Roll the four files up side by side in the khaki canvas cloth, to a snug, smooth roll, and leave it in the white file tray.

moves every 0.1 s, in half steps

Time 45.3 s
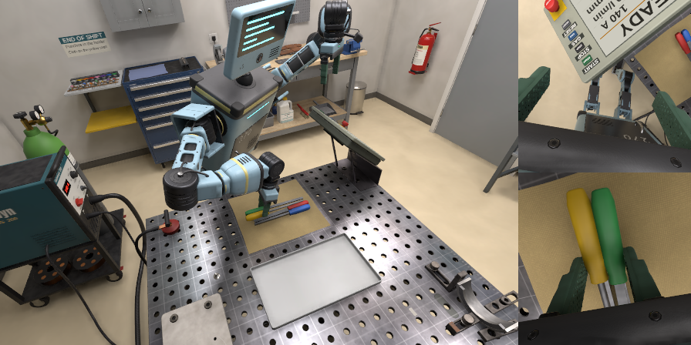C539 R489692423480598494470500595040e436624386 L561596503500600500446500416110e570577570

hold
hold
hold
hold
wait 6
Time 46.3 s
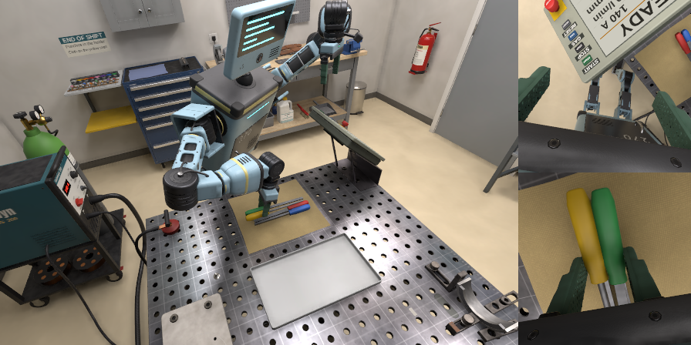C539 R489692423480598494470500595040e436624386 L561596503500600500446500416110e570577570

hold
hold
hold
hold
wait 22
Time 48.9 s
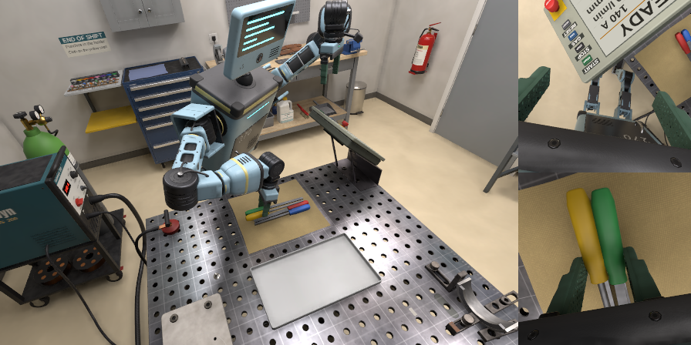C539 R489692423480598494470500595040e436624386 L561596503500600500446500416110e570577570

hold
hold
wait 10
R500516502
R500532502502498500500
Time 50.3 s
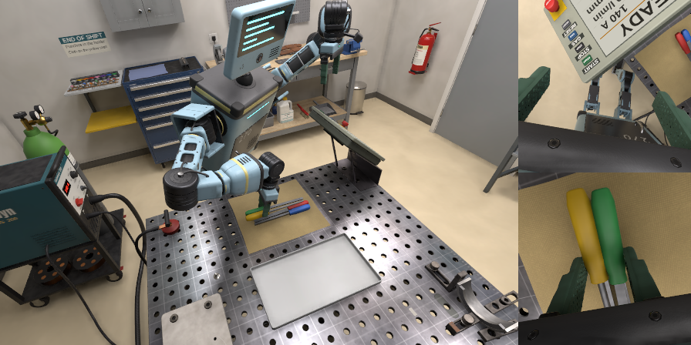C539 R489693423480598494470500595040e436624386 L561596503500600500446500416110e570577570

R500534502
R500526502
R500518500
R500512500
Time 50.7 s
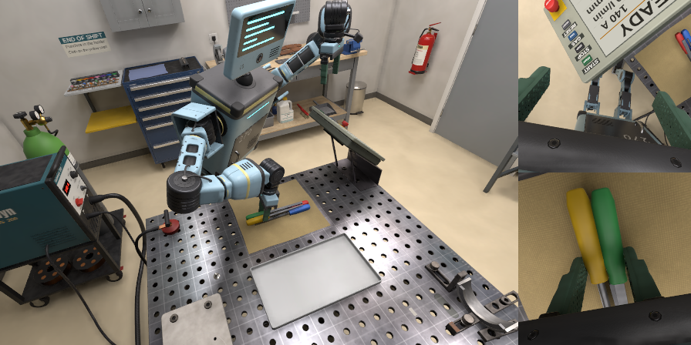C539 R489699423480598494469499595040e437627386 L561596503500600500446500416110e570577570

hold
R500502500500500500510
R500498500500500500503
R500498502500500500497
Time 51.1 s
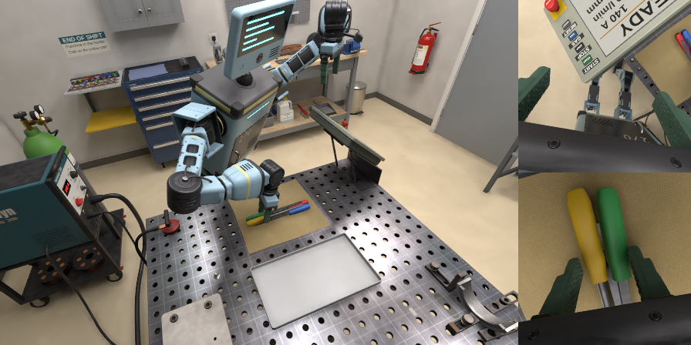C539 R489700423480598494469499595049e437627386 L561596503500600500446500416110e570577570

R500496502
hold
hold
hold
